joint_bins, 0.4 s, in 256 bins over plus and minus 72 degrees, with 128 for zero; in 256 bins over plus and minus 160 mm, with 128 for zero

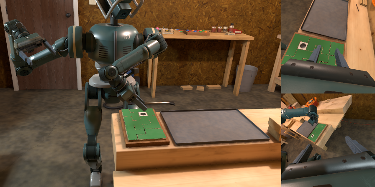R joints -4 60 53 125 -67 90 -4, 343 -338 299, 56 65 -51, 65 -73 -21, 110. L joints 103 -7 -120 57 -85 110 146, 523 91 135, -1 71 -71, 100 1 0, 46. Torso joints 309. Base. Camera 1476 -99 602, -90 17 -39, 16 99 5

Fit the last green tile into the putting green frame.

done
